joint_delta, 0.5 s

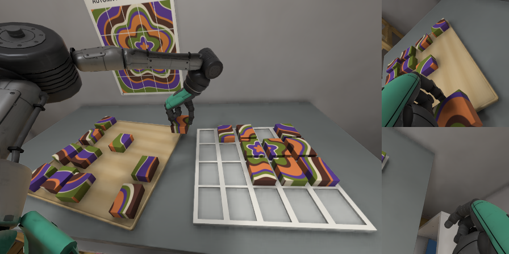R joints 152 91 -107 117 88 -87 27, 450 -380 225, 0 0 -100, 100 0 0, 40, tips 15 9 124, 15 84 125, 6 44 74, -9 40 66, -21 39 60. L joints 131 35 -121 89 94 -110 145, 537 261 101, -1 0 -100, 21 -98 0, 34, tips 15 -13 124, 15 -78 125, 6 -45 63, -10 -43 55, -22 -42 51. Torso joints 184. Base. Head 24 26. Camera 173 37 384, 72 36 -59, 40 -91 -8

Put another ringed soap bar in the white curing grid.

R500499500500501500501499t500500500i500500500m500500500r500500500l500500500 L493269488382681504652485t501487499i502514498m500500500r500500500l501500500 B500500500
